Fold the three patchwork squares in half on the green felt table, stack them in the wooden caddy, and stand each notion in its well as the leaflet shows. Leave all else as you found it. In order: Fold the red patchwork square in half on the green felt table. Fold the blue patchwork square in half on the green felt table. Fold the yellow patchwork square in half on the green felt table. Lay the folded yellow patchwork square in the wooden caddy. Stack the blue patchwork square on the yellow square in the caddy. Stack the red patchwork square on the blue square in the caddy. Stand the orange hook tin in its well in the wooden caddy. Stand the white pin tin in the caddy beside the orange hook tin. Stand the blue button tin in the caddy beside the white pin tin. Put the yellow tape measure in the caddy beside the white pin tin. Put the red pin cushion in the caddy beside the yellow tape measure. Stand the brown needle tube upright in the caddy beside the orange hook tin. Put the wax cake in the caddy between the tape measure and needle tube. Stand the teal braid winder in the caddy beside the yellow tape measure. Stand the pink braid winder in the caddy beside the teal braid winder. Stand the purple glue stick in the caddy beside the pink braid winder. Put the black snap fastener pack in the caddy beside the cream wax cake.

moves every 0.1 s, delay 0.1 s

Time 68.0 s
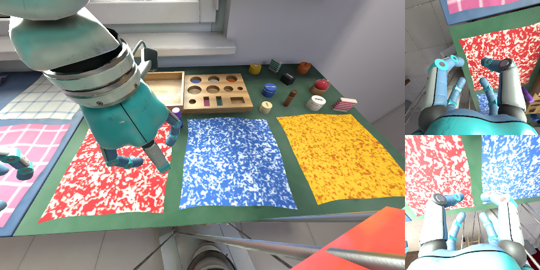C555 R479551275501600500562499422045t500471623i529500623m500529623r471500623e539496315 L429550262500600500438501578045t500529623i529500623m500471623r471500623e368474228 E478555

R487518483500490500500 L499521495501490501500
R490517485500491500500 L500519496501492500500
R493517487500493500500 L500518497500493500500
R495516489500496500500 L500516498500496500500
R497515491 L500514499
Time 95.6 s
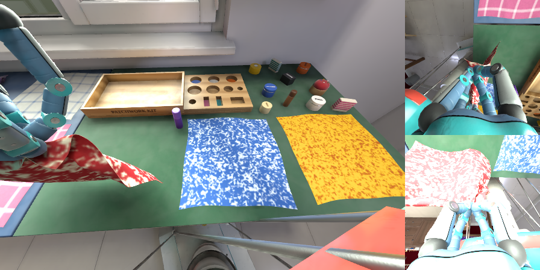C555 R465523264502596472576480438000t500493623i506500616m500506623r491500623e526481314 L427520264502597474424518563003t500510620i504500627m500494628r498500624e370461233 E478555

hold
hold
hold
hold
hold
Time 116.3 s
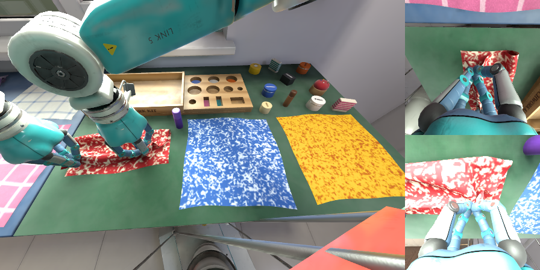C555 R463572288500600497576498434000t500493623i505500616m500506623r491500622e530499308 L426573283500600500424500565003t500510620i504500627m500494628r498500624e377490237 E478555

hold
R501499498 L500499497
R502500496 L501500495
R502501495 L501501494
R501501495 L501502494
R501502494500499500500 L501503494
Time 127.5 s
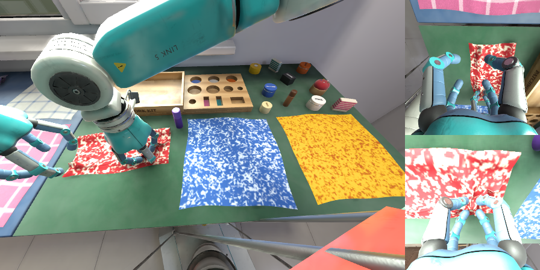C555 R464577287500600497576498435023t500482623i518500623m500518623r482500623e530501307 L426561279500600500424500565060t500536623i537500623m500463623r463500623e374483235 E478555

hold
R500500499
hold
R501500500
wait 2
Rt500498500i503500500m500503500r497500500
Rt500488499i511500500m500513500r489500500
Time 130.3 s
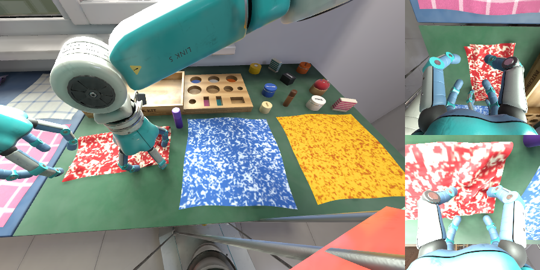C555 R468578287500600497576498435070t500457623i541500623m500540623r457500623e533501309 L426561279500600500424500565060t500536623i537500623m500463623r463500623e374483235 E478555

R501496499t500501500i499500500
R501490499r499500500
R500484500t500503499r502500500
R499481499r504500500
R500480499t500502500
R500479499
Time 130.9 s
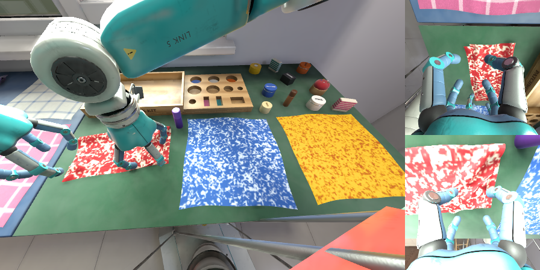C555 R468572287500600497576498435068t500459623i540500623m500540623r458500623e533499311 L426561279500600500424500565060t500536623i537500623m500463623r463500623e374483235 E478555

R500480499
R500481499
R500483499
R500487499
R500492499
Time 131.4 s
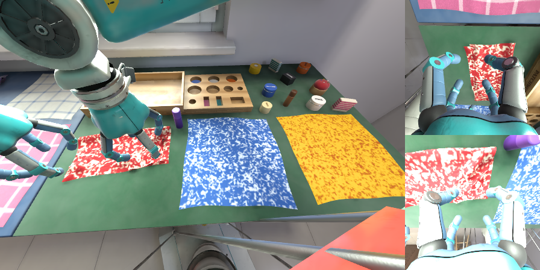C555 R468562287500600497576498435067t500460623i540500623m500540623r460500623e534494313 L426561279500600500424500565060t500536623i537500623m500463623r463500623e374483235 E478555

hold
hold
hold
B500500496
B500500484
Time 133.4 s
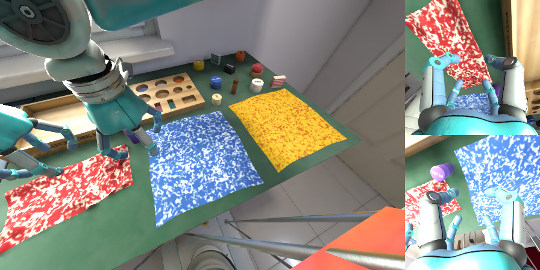C554 R467560287500600497575498434067t500460623i540500623m500540623r460500623e533493314 L425560280500600500425500566060t500536623i537500623m500463623r463500623e372483236 E478555

hold
hold
hold
R508497500500501500500t500497500i503500500m500503500r497500500 L506497498500501500500t500504500i503500500m500497500r497500500 B500500500
R516496500500502500500t500488500i512500500m500512500r488500500 L512496496500502500500t500512500i512500500m500488500r488500500
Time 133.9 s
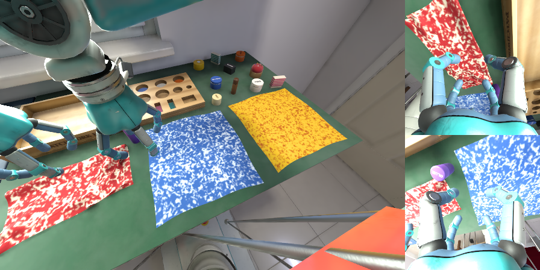C554 R467560287500600497575498434067t500460623i540500623m500540623r460500623e533493314 L425561280500600500425500566060t500537623i537500623m500463623r463500623e372483236 E478555

R522495501500503500500t500480500i520500500m500520500r480500500 L519495495500503500500t500520500i520500500m500480500r480500500
R525495501500504500500t500479500i523500500m500523500r477500500 L521495495500503500500t500525500i526500500m500474500r474500500
R529496503500504500500t500484500 L524495496500504500500t500519500i520500500r480500500
R533497505500504500500 L527495497500504500500m500488499
R535498506500504500500 L530497499500504500500
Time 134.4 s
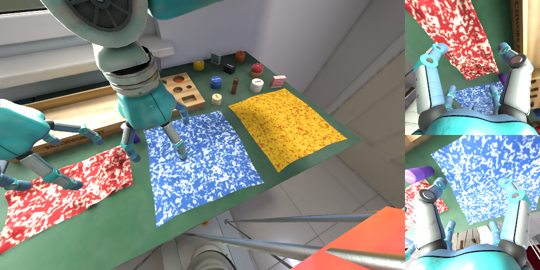C554 R480558289500600498571498429115t500435624i564500624m500564623r436500624e544492319 L436559277500600500429500571114t500564624i563500624m500437624r437500623e376485241 E478555

R536498507500504499500 L531498501500505500500
R537500508500504499500 L532499502500505500500
R538501510501504500500 L532500503501504500500
R538502510500505500500 L532502505501504500500e524506520
R536503510500505499500 L531503506500504500500
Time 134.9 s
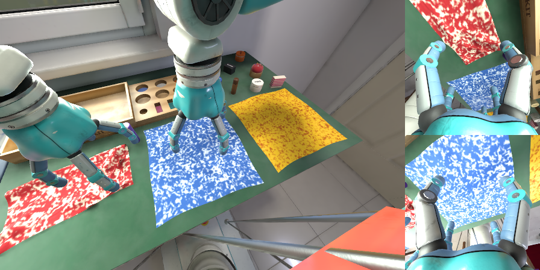C554 R501559293500600498565499424119t500433624i566500623m500566623r434500623e563491323 L453559279500600500435500576119t500566623i566500624m500434623r434500623e386489251 E478555

R534504510500504499500 L529504506500504500500
R532505509500504500500 L526505506500504500500
R529506508500504500500 L523506506500504500500
R525507508500503500500 L521507506500504500500
R520507507500503500500 L517507505501503500500
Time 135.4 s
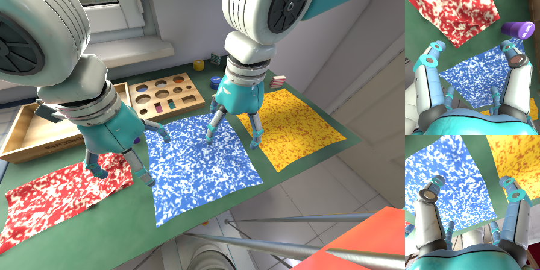C554 R518562299500600498558498419119t500433624i566500623m500566623r434500623e582490322 L468562282500600500442500581119t500566623i566500624m500434623r434500623e399493260 E478555

R515506506501503500500 L512506503501503500500
R509504503 L506503501
L502500500
hold
hold
Li502500499r498500499
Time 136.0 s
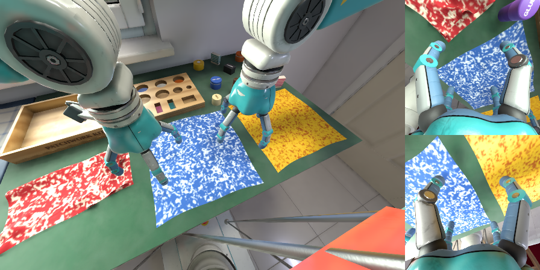C554 R523565301500600499556499417119t500433624i566500623m500566623r434500623e589489321 L472565284500600500444500583119t500566623i566500624m500434623r434500623e405495262 E478555

Lt500502500i509500497m500498500r490500497
Lt500504500i521500492m500495500r483500494
Lt500506500i522500491m500494500r476500489
Li521500488m500495500r481500490
Li513500491r488500492
Lr494500496
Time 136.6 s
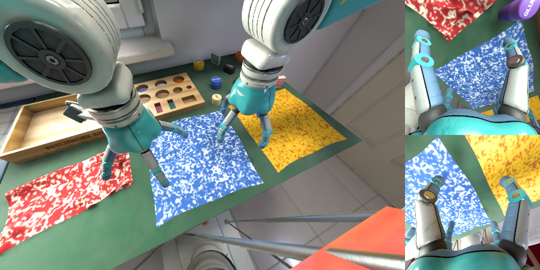C554 R523565301500600499556499417119t500433624i566500623m500566623r434500623e589489321 L472565284500600500444500583126t500572623i588500615m500428623r412500614e405495262 E478555

Li504500497r496500497
hold
Ri502500499r498500499 Lr498500498
Rt500499500i510500497m500502500r491500497
Rt500496500i519500493m500505500r479500492
Rt500495500i521500491m500506500r478500491
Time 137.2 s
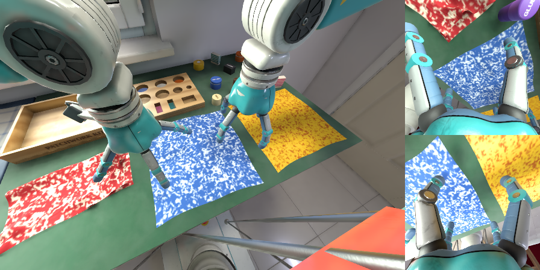C554 R523565301500600499556499417120t500433624i568500623m500566623r432500623e589490321 L472565284500600500444500583126t500573623i596500608m500427623r405500609e405495262 E478555

Rt500495499i521500488m500505500r479500488
Ri514500491r487500491
Rt500499500
Ri504500497
hold
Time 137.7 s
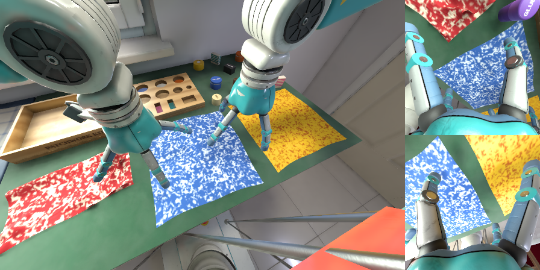C554 R523565301500600499556499417126t500427623i595500609m500573623r405500609e589490321 L472565284500600500444500583126t500573623i596500608m500427623r404500608e405495262 E478555

R500499499t500509500m500491500 L501500499t500492500m500509500
R499500498t500512500m500488500 L501501499t500488500m500512500
R499502497t500511500m500488500 L500502499m500512500
R499502497t500509500m500489500 L500503499t500491499m500511499
R499502497t500507500m500489500 L501503500t500494500m500511500
R499503497m500489500 L501503500t500494500m500512500
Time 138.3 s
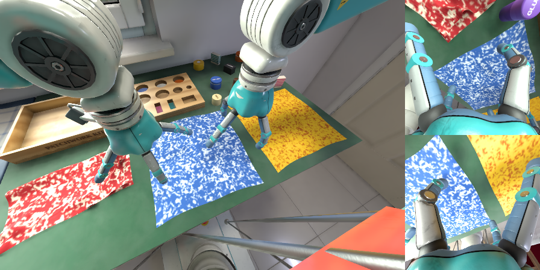C554 R522566300500600499556499417106t500440624i596500609m500559623r404500609e588490320 L472566284500600500444500583106t500560623i596500608m500441623r404500608e405496261 E478555

R499503498499500500500t500505500m500489500 L501504499t500495500m500512500
R499503498t500506500m500489500 L501504499t500494500m500512500
R499503497t500507500m500488500 L501503499t500493500m500512500
R499503497t500508500m500488500 L500503499500500499500t500492500m500512500
R499504498t500508500m500488500 L500504499t500492500m500512500
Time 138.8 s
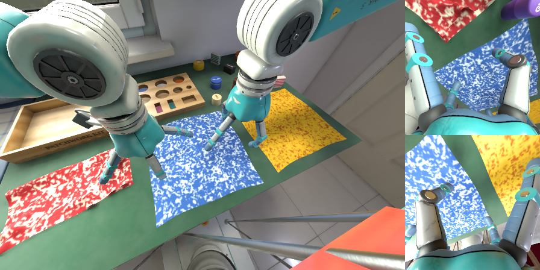C554 R522568299500600498556498417080t500450624i596500609m500543623r404500609e588492320 L473569284500600500444500583079t500551623i596500608m500458623r404500608e406498261 E478555

R499504499500500501500t500508500m500495500 L500505499t500492500m500505500
R500504499t500509500m500494500 L501504499t500490500m500505500
R500504499t500512500m500496500 L501504499t500488500m500503500
R500504498t500504499m500493498 L500504499t500497499m500506499
R500503498t500516495i497500503m500475491r503500502 L500504499t500485495i498500502m500524491r501500501
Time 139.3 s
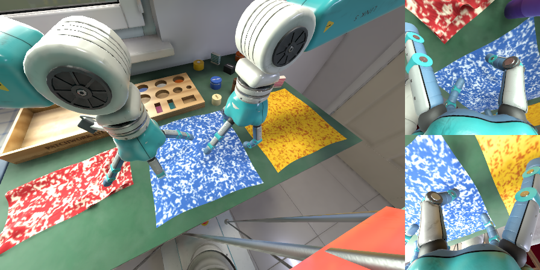C554 R521571299499600498556498417055t500463624i596500609m500532624r404500609e587494319 L473572283501600500444500583055t500537624i596500608m500468623r404500608e406499260 E478555

R500503499t500504499i501500500m500496499r499500500 L500503500t500496499i499500500m500504499r499500500
R500504499t500516495i497500502m500483493r502500502 L500503500t500483495i498500501m500518492r501500501
R500504499t500497502i501500499m500512504r498500498 L500504499t500502502i501500499m500488504r499500500
R500503499500500501500i502500498 L500504499i503500497
R500503499i503500497 L500503499i503500497
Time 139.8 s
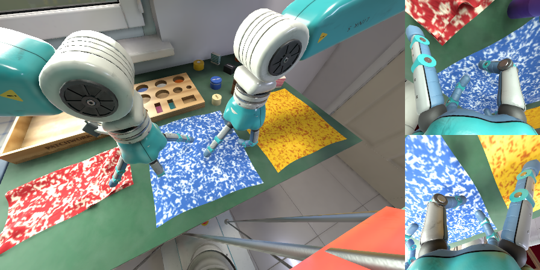C554 R521574298500600498556498417025t500478620i593500612m500516619r405500610e587496319 L473574283501600500444500583025t500522620i592500612m500484618r404500609e407501260 E478555

R500503499i503500497 L501503499i503500497
R500503499i503500497 L501503499i502500498
R500503500i502500498 L500502500i502500498
L500501500
R501500499 Li502500498
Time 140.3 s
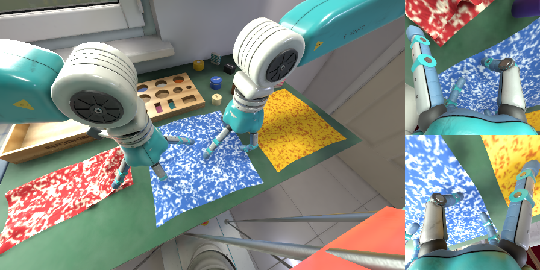C554 R521576298499600497556499417046t500470623i593500611m500529623r404500608e587497318 L473576283501600500444500583045t500529623i592500612m500471623r403500608e407502259 E478555

Ri502500498 Li502500498
Ri502500498
Ri502500498
R500499500i505500496 L500500499
R500500500 L500501499
R500501499 L500501499
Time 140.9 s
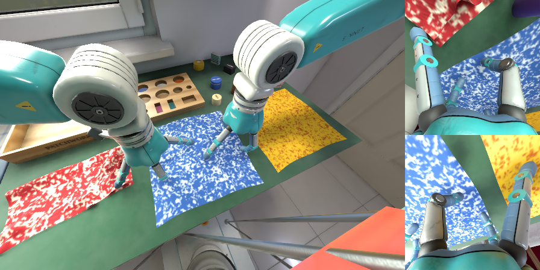C554 R521576298499600498556499417046t500470623i592500613m500529623r404500608e587497318 L473577283501600500444500583046t500529623i590500614m500470623r403500608e407502259 E478555

R500502499 L500501500
R500502499 L501502500
R500502499 L501502499
R500502500
hold
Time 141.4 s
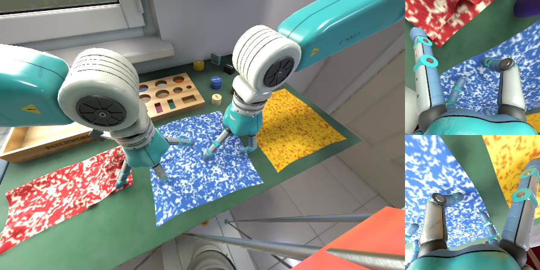C554 R521578298499600498556499417046t500470623i596500609m500530623r404500608e587498318 L473578283501600500444500583046t500530623i590500614m500471623r403500608e407502259 E478555

hold
Lt500500501m500499501
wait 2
Rt500504500m500496500 Lt500495500i506500495m500504501
L500501500
Lt500494500
Rt500504500m500495500 Lt500494500m500505500
Rt500504500 Lt500495500i502500498m500506500
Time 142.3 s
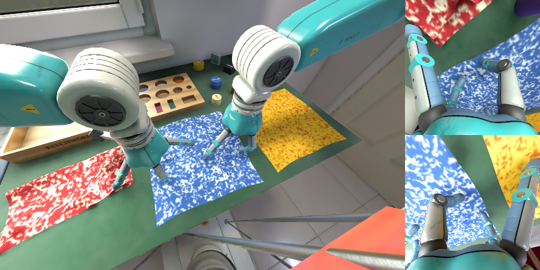C554 R521578298499600498556499417042t500473623i596500609m500528623r404500608e587498318 L473578283501600500444500583040t500525623i595500610m500472623r403500608e407502259 E478555

Rt500504500m500495500 Lt500494500
Rt500505500m500495500 Lt500494500m500506500
R501502499t500505500m500495500 L499502500500500500500t500494500m500506500
Rt500505500m500495500 Lt500494500m500506500
Rt500505500m500495500 L500501499t500494499m500506499
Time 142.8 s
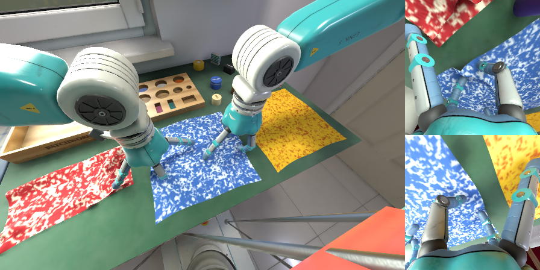C554 R521578298498600498556499417033t500477623i596500609m500524623r404500608e587498318 L473578284501600500444500583028t500518624i595500610m500477624r403500608e407502259 E478555

Rt500505500m500495500 Lm500506499
R502501499t500500499m500495500 Lt500500499m500506500
Rt500499500m500495500 L500501499t500502500m500505500
R501502499m500495500 L499502500m500505500
Rm500495500 L499502500m500506500
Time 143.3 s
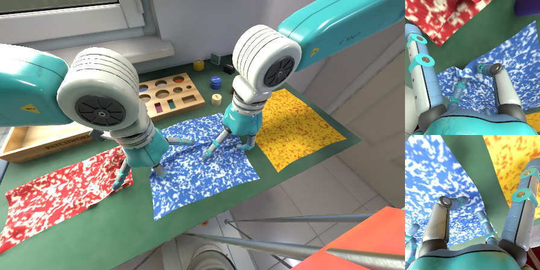C554 R521577298498600498556499417025t500480623i596500609m500518623r404500608e587498318 L473578283501600500444501583018t500514623i595500610m500483623r403500608e407502259 E478555

Rm500495500 Lt500494497i501500499m500510495r501500501
Rm500494500 Lt500480488i499500501m500528481r504500503
Lt500470477i497500503m500538464r505500504
R501501500t500507497m500490495 Lt500474478i495500504m500532466r505500504
Rt500521488i498500502m500472480r501500502 L500500500i494500505r505500504
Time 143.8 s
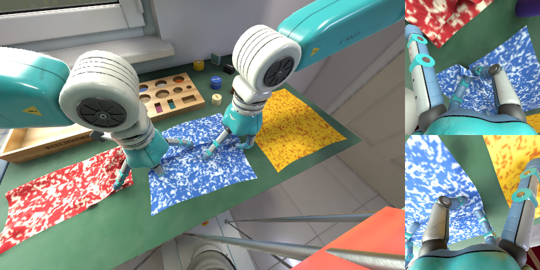C554 R521577298499600497556499417021t500479623i596500609m500513623r404500608e587498318 L473578283501600500444500583000t500507619i593500611m500495618r407500611e407503259 E478555

Rt500532478i496500504m500462463r503500503 L500501500i495500504r505500504
Rt500527479i493500506m500468465r505500504 Li495500503r505500504
R500500499t500524481m500472469r505500504 L500501499r506500504
R500502498i494500504m500472470r505500504 Li498500501r506500504
R500502500i495500503r505500504 Li495500503r506500504
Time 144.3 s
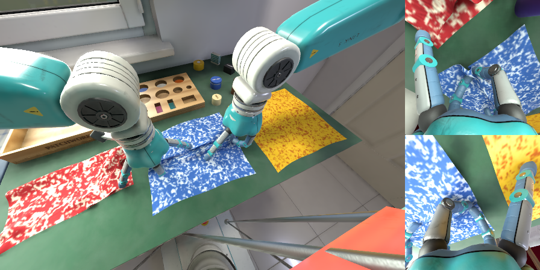C554 R521578298499600497556498417000t500490619i590500614m500500616r408500612e587499317 L473579284501600500444500583000t500507619i585500617m500495618r413500616e408503259 E478555

R501502500t500525479i496500502m500471469r506500504 L500502499i494500503r506500503
Ri494500503r506500504 Lr505500503
Rt500526479i494500503m500470468r506500504 Li496500502
Ri494500503r506500503 Li495500502r504500502
R502502499i494500503r506500503 Lr503500501
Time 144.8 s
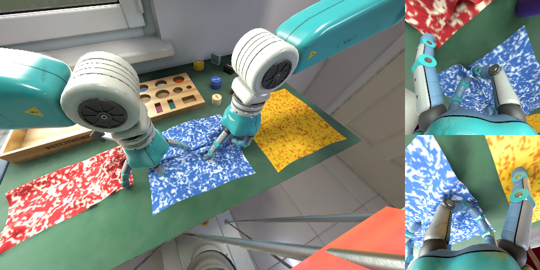C554 R521578298498600498556499417000t500490619i582500618m500501617r416500617e587499317 L473579284501600500444500583000t500507619i580500620m500495618r419500620e408503259 E478555

Rm500469466r506500503 L500501499
R503502499t500526478r505500503 Li496500502r503500501
Ri498500501 Lr504500502
L500502499
hold
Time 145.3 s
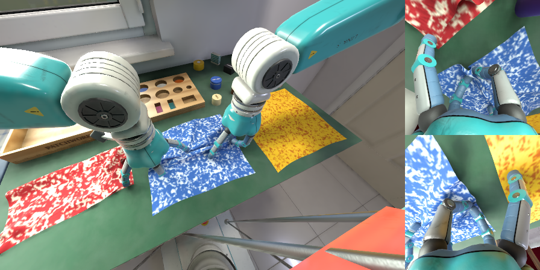C554 R521578298498600498556499417000t500490620i577500621m500501617r423500621e587499317 L473579283501600500444500583000t500507619i579500620m500495618r423500621e408503259 E478555

R502501499 Lr502500501
Rr501500500 L500501499
R502502499
hold
Rr502500501
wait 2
R502498499499500499500 L500498499499500500500
R502494499498500499500 L500494499
R501490499 L501490499499500499500
R501487499499500499500 L501486499498500499500
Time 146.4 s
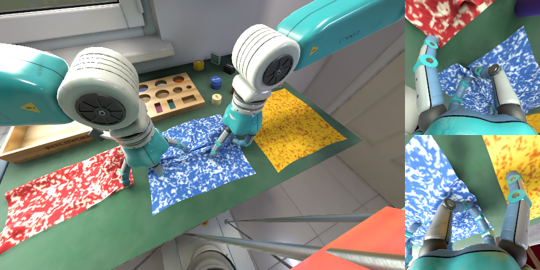C554 R521577298499600496556497417000t500490620i576500621m500501617r424500622e587498317 L473577283501600499444501583000t500507619i576500622m500495618r424500622e407502259 E478555

R501485499498500499500 L501485498498500499500
R501485499498500499500 L502485498498500499500
R501484498498500499500m500469465 L502484497498500499500
R502483497498500499500 L502483496498500499500
R502483497498500499500 L503482495498500499500
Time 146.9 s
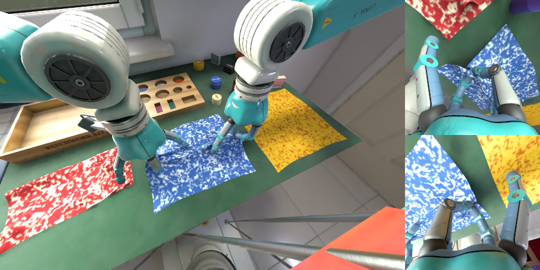C554 R522569297501600493556494417000t500490620i576500622m500501617r424500622e587494319 L474569282503600495444506583000t500507619i576500622m500495618r424500622e406499260 E478555

R502483496497500499500 L504482495498500499500
R503482495497500499500 L504483494497500499500
R503482495498500499500 L504483494
R503483495498500499500 L504483493498500499500
R504483494497500499500 L505483493497500499500
